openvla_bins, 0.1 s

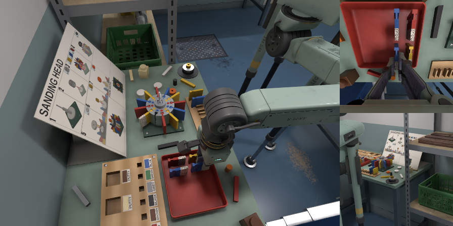R 103 146 547, 1 60 80, -19 -78 59, 7. Base. Camera 1392, 0 -61 -79

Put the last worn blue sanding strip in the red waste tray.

128 130 130 128 128 128 0 128 128 128
